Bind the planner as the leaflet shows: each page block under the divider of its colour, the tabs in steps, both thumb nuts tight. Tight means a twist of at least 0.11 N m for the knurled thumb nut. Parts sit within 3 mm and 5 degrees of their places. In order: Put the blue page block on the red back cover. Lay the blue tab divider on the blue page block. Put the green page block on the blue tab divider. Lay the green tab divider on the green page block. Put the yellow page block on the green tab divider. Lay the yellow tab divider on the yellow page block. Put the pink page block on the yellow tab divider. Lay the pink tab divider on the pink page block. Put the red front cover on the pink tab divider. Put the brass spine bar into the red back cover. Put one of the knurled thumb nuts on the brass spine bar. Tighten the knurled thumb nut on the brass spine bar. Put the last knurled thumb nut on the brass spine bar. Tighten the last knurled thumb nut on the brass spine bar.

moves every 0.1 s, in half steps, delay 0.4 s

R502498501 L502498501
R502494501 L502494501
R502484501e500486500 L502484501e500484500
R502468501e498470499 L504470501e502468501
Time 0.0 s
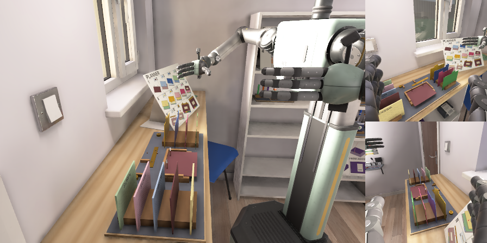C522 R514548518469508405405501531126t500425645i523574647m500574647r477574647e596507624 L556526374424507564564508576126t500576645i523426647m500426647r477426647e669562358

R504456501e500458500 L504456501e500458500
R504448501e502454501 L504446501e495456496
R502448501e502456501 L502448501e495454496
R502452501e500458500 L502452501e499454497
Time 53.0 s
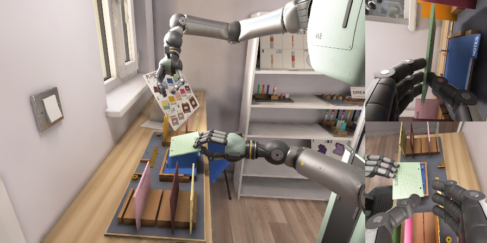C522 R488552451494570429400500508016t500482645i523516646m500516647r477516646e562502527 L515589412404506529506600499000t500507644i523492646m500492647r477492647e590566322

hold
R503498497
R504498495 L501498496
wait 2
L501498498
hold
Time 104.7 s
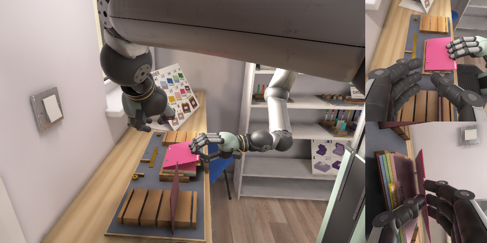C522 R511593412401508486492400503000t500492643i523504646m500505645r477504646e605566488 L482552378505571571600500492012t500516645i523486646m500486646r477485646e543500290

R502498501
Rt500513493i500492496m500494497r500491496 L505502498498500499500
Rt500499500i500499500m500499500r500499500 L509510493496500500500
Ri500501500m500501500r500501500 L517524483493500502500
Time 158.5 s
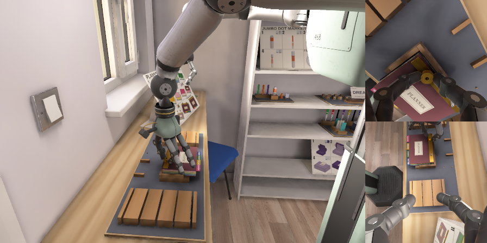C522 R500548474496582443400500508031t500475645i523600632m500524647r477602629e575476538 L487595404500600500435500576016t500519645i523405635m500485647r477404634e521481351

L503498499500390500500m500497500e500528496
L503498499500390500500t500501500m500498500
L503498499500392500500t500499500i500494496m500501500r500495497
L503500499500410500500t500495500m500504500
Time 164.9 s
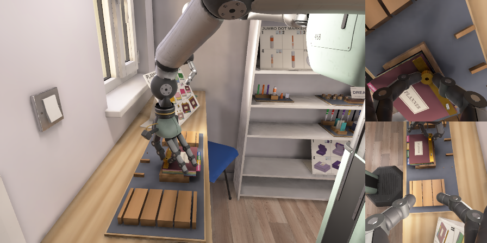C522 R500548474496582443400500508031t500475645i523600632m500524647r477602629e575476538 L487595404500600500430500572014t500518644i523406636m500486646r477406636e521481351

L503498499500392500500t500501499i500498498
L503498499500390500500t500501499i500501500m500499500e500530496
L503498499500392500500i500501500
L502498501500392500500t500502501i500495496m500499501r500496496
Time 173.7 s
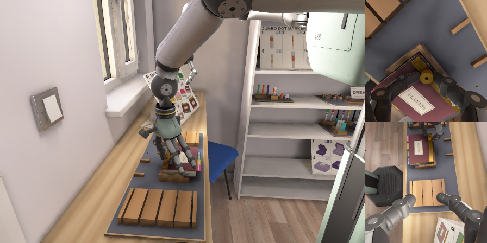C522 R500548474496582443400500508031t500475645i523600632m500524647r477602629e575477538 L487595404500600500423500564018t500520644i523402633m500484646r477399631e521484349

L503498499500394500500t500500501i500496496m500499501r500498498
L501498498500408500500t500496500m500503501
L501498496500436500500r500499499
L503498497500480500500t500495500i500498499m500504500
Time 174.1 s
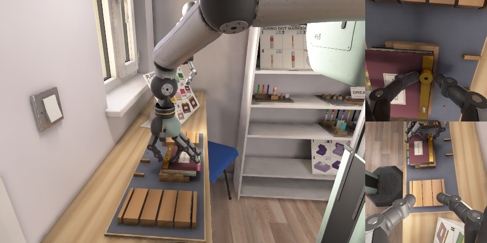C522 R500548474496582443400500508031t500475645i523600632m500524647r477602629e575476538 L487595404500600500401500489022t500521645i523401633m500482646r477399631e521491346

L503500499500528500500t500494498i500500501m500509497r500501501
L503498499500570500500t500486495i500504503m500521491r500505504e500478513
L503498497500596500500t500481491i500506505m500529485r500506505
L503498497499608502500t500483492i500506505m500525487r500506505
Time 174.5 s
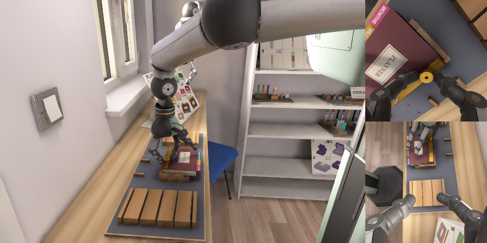C522 R500548474496582443400500508031t500475645i523600632m500524647r477602629e575476538 L487595404500600500424500435018t500519645i523398629m500483647r477397629e522495345

L504498495501608503500t500484493i500506505m500524489r500506505
L503498493500612500500t500485494i500506505m500522490r500506505e497466518
L501498492500608500500t500487495m500519492
L500498494500592500500t500495498i500500499m500508497r500501500
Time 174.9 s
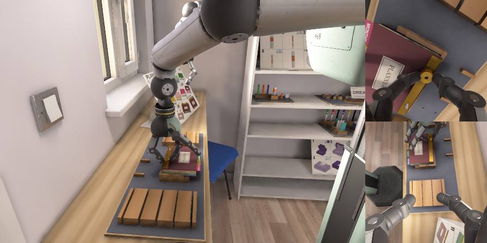C522 R500548474496582443400500508031t500475645i523600632m500524647r477602629e575476539 L487595404500600500401500486013t500517644i523401632m500486646r477402633e521490347

L500498494500566500500t500500499i500496497m500501500r500497497
L500498494500520500500t500501500m500500499
L501498496500472500500m500500499r500496497
L501498498500432500500t500500499m500499500
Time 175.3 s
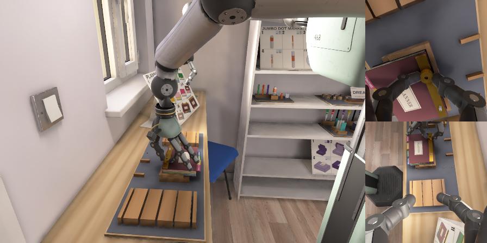C522 R500548474496582443400500508031t500475645i523600632m500524647r477602629e575477539 L487595404500600500421500562014t500517644i523407637m500486646r477407638e521483350

L503498499500404500500t500501500m500498500
L503498499499392502500t500503500m500497500r500496497
L503498499499390502500r500496497
L502498501500392500500t500502500i500500499m500498500r500493495e503528497
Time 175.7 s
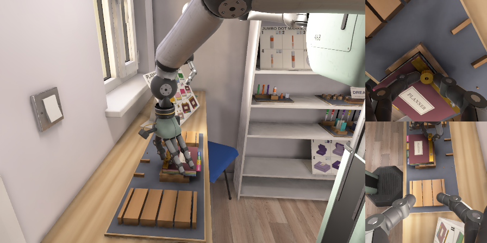C522 R500548474496582443400500508031t500475645i523600632m500524647r477602629e575477538 L487595404500600500423500564018t500519645i523403634m500484646r477409638e521484349

L502500501500394500500t500500501i500495495m500500501r500491492
L503500499500408500500t500496500m500504500
L503500499500432500500m500504500
L501496498500480500500t500495500m500504500
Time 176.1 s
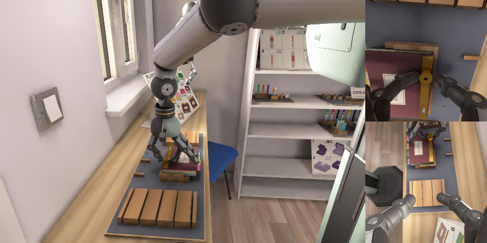C522 R500548474496582443400500508031t500475645i523600632m500524647r477602629e575477538 L487595404500600500401500489022t500521644i523403634m500481646r477406636e521491346

L503498497500528500500t500495498i500500501m500508497r500500501
L503498497502570501500t500486494i500503503m500522490r500504504
L503498497502596501500t500480490i500506505m500531483r500506505e496474511
L503498497500608500500t500481491i500506505m500529485r500506505
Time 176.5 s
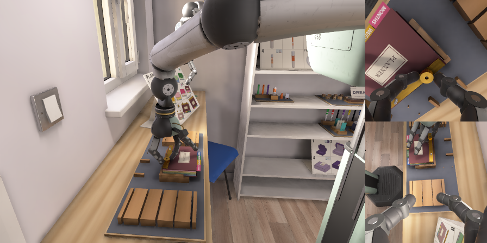C522 R500548474496582443400500508031t500475645i523600632m500524647r477602629e575477538 L487595404500600500424500435018t500519645i523398629m500483647r477398629e522495346

L503496497500608500500i500506505r500506505
L502496494500610500500i500506505m500528486r500506505
L502498494501606503500t500484494m500524489
L502498494501590503500t500493498i500501500m500510496r500501500e501470515
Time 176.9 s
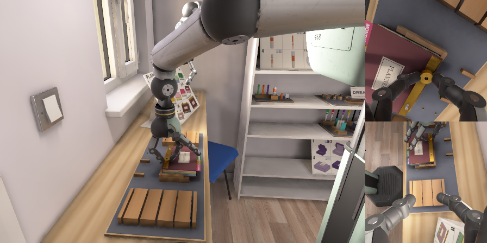C522 R500548474496582443400500508031t500475645i523600632m500524647r477602629e575477538 L487595404500600501401500486013t500517644i523401632m500486645r477402633e521489347

L502496494500564500500t500501500i500496497m500500501r500496497
L501498496500520500500m500499500r500496497
L501500496500472500500t500500499
L503498499500430500500t500500499m500499499r500496497
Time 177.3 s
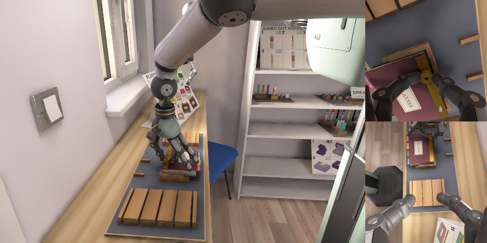C522 R500548474496582443400500508031t500475645i523600632m500524647r477602629e575476539 L487595404500600501422499562013t500517644i523407637m500486646r477408638e521483349

L503498499500404500500t500501499m500498499r500498498
L503498499500392500500t500502500
L503498499500390500500i500500499
L503498499500388500500t500501500
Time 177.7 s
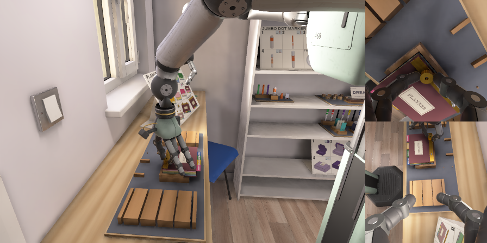C522 R500548474496582443400500508031t500475645i523600632m500524647r477602629e575476538 L487595404500600500423500564018t500519644i523403634m500484646r477405635e521484349

L502498501500392500500t500501501i500494495m500498501r500494495
L503498499500412500500t500497501m500502501
L503500499500434500500
L503500499500480500500t500496501m500504501
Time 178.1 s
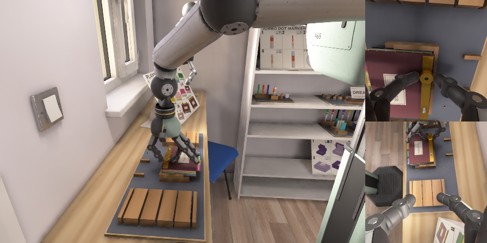C522 R500548474496582443400500508031t500475645i523600632m500524647r477602629e575476538 L487595404500600500401500488021t500521644i523404634m500482645r477403634e521491346

L503498499500528500500t500498499m500502499e498490510
L503496497500568500500t500490496i500502502m500514494r500503503
L503498497502596501500t500483492i500505505m500525487r500506505
L503498497502608501500t500481491i500508506m500527486
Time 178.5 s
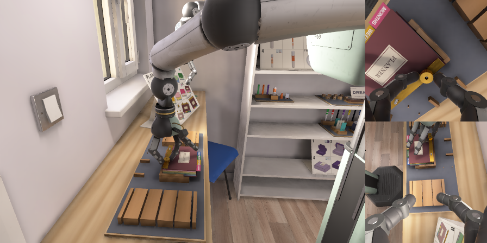C522 R500548474496582443400500508031t500475645i523600632m500524647r477602629e575476538 L487595404500600500423500436018t500519645i523397629m500483646r477398630e522495345

L503498497500610500500t500480491i500507506m500527486r500506505e499466521
L501496496500610500500i500506505m500527486r500506505
L501496496500608500500t500483493i500505504m500524489
L502498494500592500500t500493497i500501500m500511496r500501500
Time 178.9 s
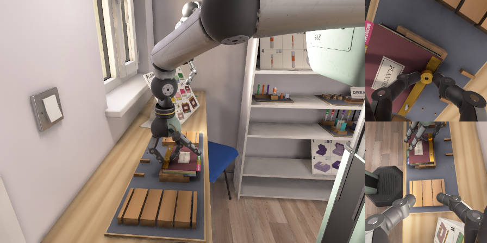C522 R500548474496582443400500508031t500475645i523600632m500524647r477602629e575477539 L487595404500600501401500486014t500517644i523400632m500486645r477401633e521490346

L502498494501566503500t500501500i500497497m500501500r500497497
L501496496501538503500i500496497m500499500
L501498496500512500500t500501500r500498498
Lm500500499
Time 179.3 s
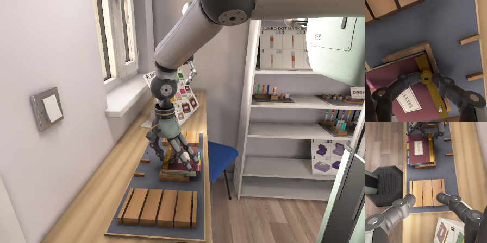C522 R500548474496582443400500508031t500475645i523600632m500524647r477602629e575477539 L487595404500600500422500562013t500517644i523407638m500486645r477407637e521483350

L503498497500500500500t500502499m500499499
hold
L503498497500498500500
L503498497500482500500r500495496
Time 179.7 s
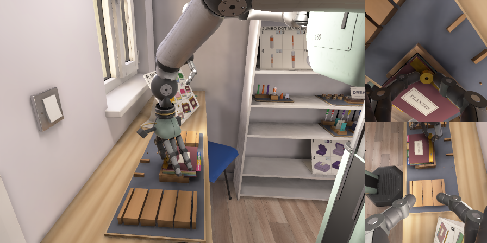C522 R500548474496582443400500508031t500475645i523600632m500524647r477602629e575477538 L487595404500600500439500579018t500519645i523404635m500484646r477409639e521482350

L503498497502458501500
L503498499500428500500t500500501i500499499m500499501
L503498499500404500500i500496497m500498501r500488490
L501498498500394500500m500498501
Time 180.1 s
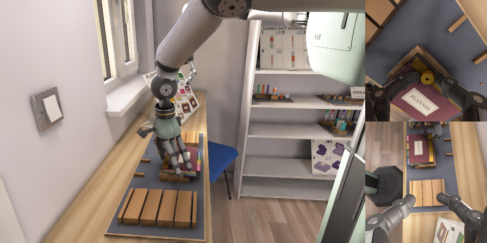C522 R500548474496582443400500508031t500475645i523600632m500524647r477602629e575477538 L487595404500600500435500576021t500521644i523404635m500483645r477411640e521482350

L503498499500392500500t500501501i500496496m500498501e502528494
L504498501500392500500i500497497r500493494
L502498501500392500500t500499500i500497497m500500501r500493494
L501500498500408500500t500496500m500504500
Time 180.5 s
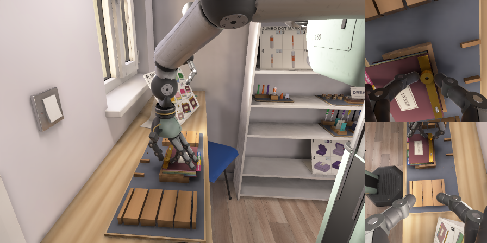C522 R500548474496582443400500508031t500475645i523600632m500524647r477602629e575477538 L487595403500600500402500520022t500521644i523401633m500481646r477406637e521488347

L501500496500434500500t500495500m500505500
L503498497500480500500t500495500
L503498499500528500500t500495498i500501501m500509497r500498498
L503498499500570500500t500487494i500504504m500521490r500501501
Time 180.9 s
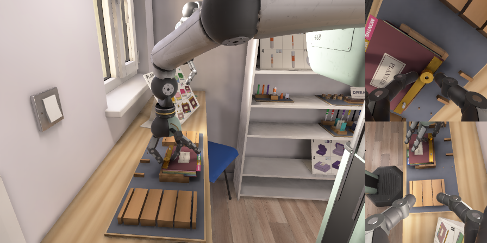C522 R500548474496582443400500508031t500475645i523600632m500524647r477602629e575477538 L487595404500600500416500446022t500521645i523398630m500481647r477401633e522494345

L503498497500596500500t500482491i500506505m500528485r500504504e500472511
L503498497502606501500t500483493i500506505m500525488r500506505
L503498497500610500500t500483493i500506505m500525488r500507505
L504496495500610500500i500506505m500526487r500506505
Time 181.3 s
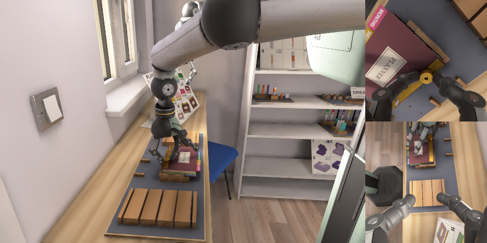C522 R500548474496582443400500508031t500475645i523600632m500524647r477602629e575477538 L487595404500600500409500458015t500518645i523399630m500485646r477401632e522493346

L502496494500606500500t500485494m500522490r500504503e499468519
L502498494502592501500t500494498i500501500m500510497r500499499
L502498494502566501500t500500499i500496497m500499500r500496497
L503498497500520500500t500501500i500496497
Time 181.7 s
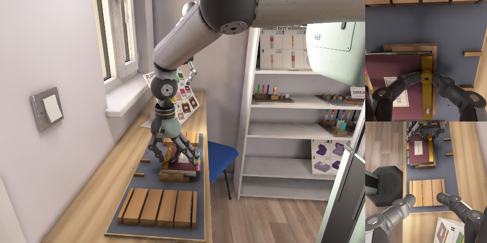C522 R500548474496582443400500508031t500475645i523600632m500524647r477602629e575477539 L487595404500600500407500537013t500517644i523405636m500486645r477408638e521487348

L503498497499472502500m500499500r500496497
L503498497500432500500t500500499i500496497
L503498499500402500500t500501500i500498498m500498500
L503498499500390500500t500502500
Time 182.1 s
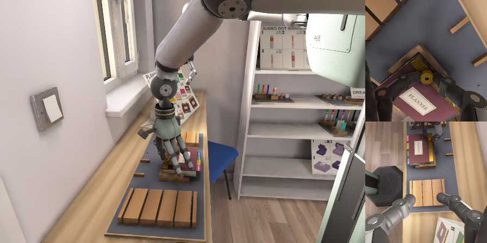C522 R500548474495582443400500508031t500475645i523600632m500524647r477602629e575477539 L487595404500600500434500575017t500519644i523406637m500485646r477408638e521482350

L501498498500390500500t500502500i500501500
L502498501500390500500t500501500i500499500m500498500r500497498e503528499
L502498501500392500500i500494495m500500501r500490492
L501498498500408500500t500496501m500503501
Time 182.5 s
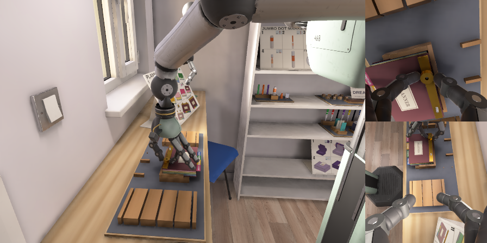C522 R500548474496582443400500508031t500475645i523600632m500524647r477602629e575477538 L487595404500600500402500520020t500520644i523404635m500483646r477407638e521488347

L503500497500434500500
L503498499500480500500t500496500
L503498499500528500500t500498499m500505498
L503498497500570500500t500493497i500503503m500513494r500502502
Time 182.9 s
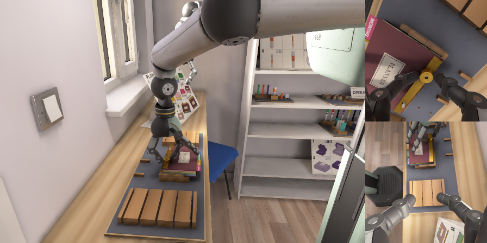C522 R500548474496582443400500508031t500475645i523600632m500524647r477602629e575477538 L487595404500600500416500445021t500521645i523400631m500482647r477401632e522494345

L503500497500596500500t500488495i500506505m500521491r500506505e499472515
L501498496502608501500m500520491r500507506
L501498496502610501500t500486494i500506505m500522490r500507506
L501498496500610500500i500506505m500521490r500506505
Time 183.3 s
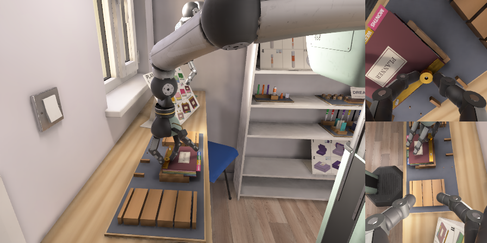C522 R500548474496582443400500508031t500475645i523600632m500524647r477602629e575477538 L487595404500600500410500457016t500519645i523398630m500485647r477398630e522493346

L501498496499608502500t500487495m500519492r500505504
L504498495499592502500t500495498i500501500m500508497r500501500
L504496495500568500500t500501500i500496497m500500501r500496497
L503498497500520500500m500499500
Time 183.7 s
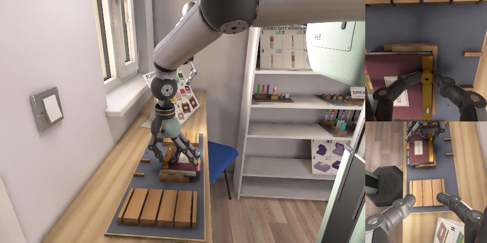C522 R500548474496582443400500508031t500475645i523600632m500524647r477602629e575477538 L487595404500600500407500537014t500518644i523405636m500486646r477406636e521487348

L503498497502472501500t500501500
L503498497502432501500m500499499
L503498499500404500500t500502500m500498500e499528497
L501498498500394500500t500503500m500497500
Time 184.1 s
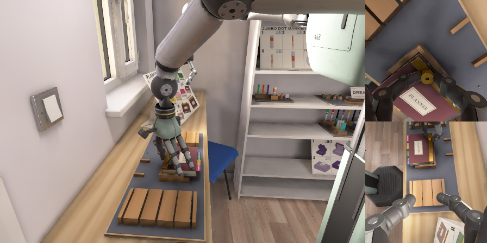C522 R500548474496582443400500508031t500475645i523600632m500524647r477602629e575477538 L487595404500600500434500575017t500520645i523404635m500485647r477404635e521483350

L502498501500390500500
L502500501501388498500t500501500i500499499m500498500
L503500499500392500500t500499500i500494495m500500501r500494495
L501498498500408500500t500495500m500504500e501520503
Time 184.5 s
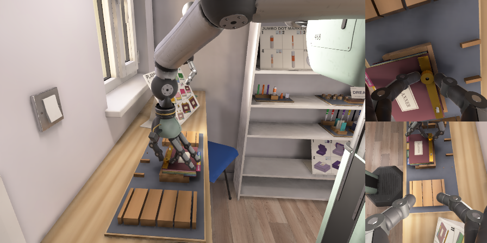C522 R500548474496582443400500508031t500475645i523600632m500524647r477602629e575477538 L487595404499600500402499521021t500522645i523403634m500483646r477403634e521488347

L501498498500434500500
L503498499500482500500t500495500
L503498497500528500500t500499500
L503498497502568501500t500493497i500501501m500513495r500501501
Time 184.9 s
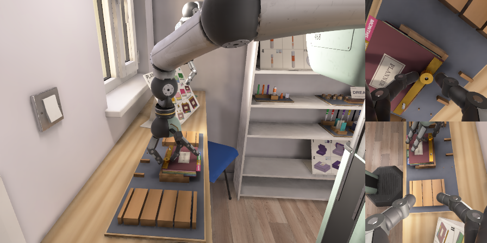C522 R500548474496582443400500508031t500475645i523600632m500524647r477602629e575477538 L487595404500600500416500445022t500522645i523400632m500482647r477400631e522494345

L503498497502596501500t500486494i500504503m500523489r500504504
L503498497500610500500t500483492i500507506m500526487r500508506
L501498496499608502500t500485493i500507505m500524488r500508506
L501496496499610502500t500484493i500506505r500506505e499464521
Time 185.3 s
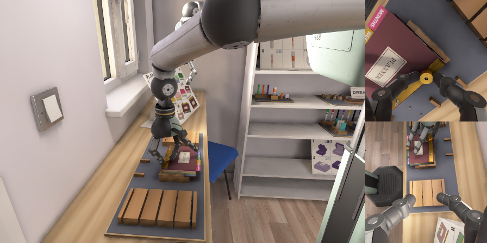C522 R500548474496582443400500508031t500475645i523600632m500524647r477602629e575477538 L487595404500600500410500457016t500519645i523398630m500485646r477398630e522493345

L501496496500610500500t500486495i500505504m500521491r500505503
L501498496500592500500t500494498i500499500m500509497r500501500
L502498494502566501500t500501500i500497497m500500501r500497498
L503498497502520501500m500499500
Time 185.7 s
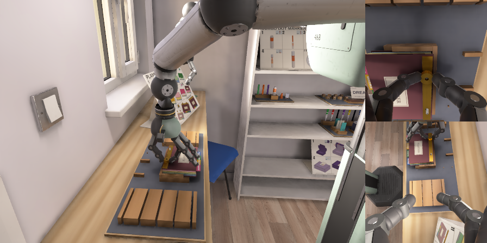C522 R500548474496582443400500508031t500475645i523600632m500524647r477602629e575477538 L487595404500600500407500537013t500517644i523406636m500486646r477406636e521486348

L503498497500472500500r500497498
L503498497500432500500t500500499i500496497m500499499
L503498499500404500500t500502499m500498499
L503498499500392500500m500497500
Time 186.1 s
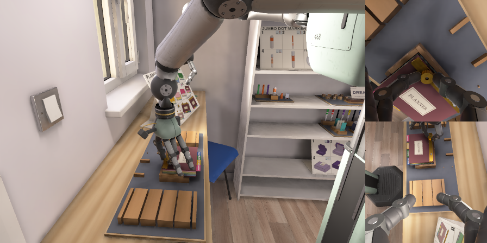C522 R500548474496582443400500508031t500475645i523600632m500524647r477602629e575476538 L487595404500600501434499575017t500519645i523407637m500485647r477404635e521483349

L503498499500390500500t500502500m500498500
L502500501500388500500i500496497m500497500r500498498
L502500501500390500500t500502501i500493494m500499501r500493494e501528503
L503498499500412500500t500498501m500503501
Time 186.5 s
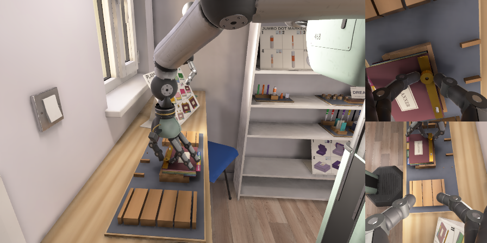C522 R500548474496582443400500508031t500475645i523600632m500524647r477602629e575476538 L487595404500600500402500521020t500521644i523405636m500483646r477405635e521488347

L501496498500434500500t500497501
L501498496500480500500m500504500
L503500497500528500500t500495500
L503498497500568500500t500497499m500507498
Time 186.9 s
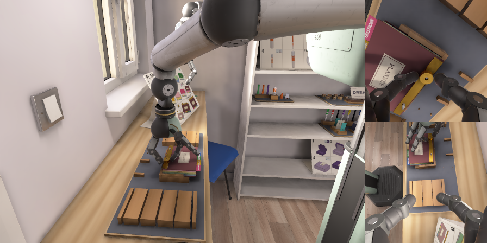C522 R500548474496582443400500508031t500475645i523600632m500524647r477602629e575477538 L487595404500600500416500446023t500522644i523399631m500481647r477400631e522494345

L503498497500596500500t500491496i500502502m500516493r500504504
L503498497502608501500t500485494i500506505m500525488r500506505e498468512
L503498497502610501500t500486494i500508506m500523489
L501498496500612500500t500485494i500507506r500506505
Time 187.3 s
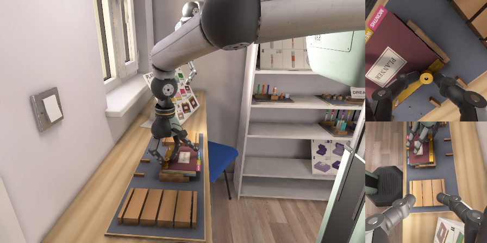C522 R500548474496582443400500508031t500475645i523600632m500524647r477602629e575477538 L487595404500600500410500457017t500519645i523398630m500484647r477398629e522493346

L501498496500606500500t500487495m500519492r500505504
L503498497500592500500t500495498i500499500m500508497r500501501
L503498497502570501500t500501500i500497497m500499500r500498498
L503496497502540501500
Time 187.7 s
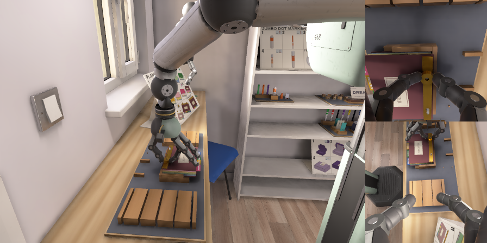C522 R500548474496582443400500508031t500475645i523600632m500524647r477602629e575477538 L487595404500600500407500537014t500518644i523405635m500487646r477404634e521487348

Lt500501500
Li500496497m500500499
Lt500502500m500498500
Lt500503500m500497500
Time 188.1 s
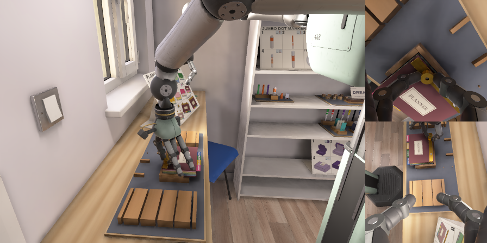C522 R500548474496582443400500508031t500475645i523600632m500524647r477602629e575477538 L487595404500600501439499579017t500520645i523406636m500485646r477404635e521482349

L503500497500498500500
L503500499500482500500t500501500i500498498m500497500r500498499
L503498499500460500500i500497497m500497500r500496497
L503498499500432500500i500496496r500496497
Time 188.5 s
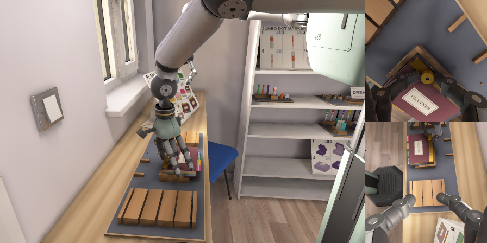C522 R500548474496582443400500508031t500475645i523600632m500524647r477602629e575477538 L487595404500600501439499579020t500521645i523403634m500483646r477403634e521482349

L501498498500410500500i500496497
L501498498500398500500i500497498r500498498
L503498499500398500500i500496496e497526501
L503500499500394500500i500497497
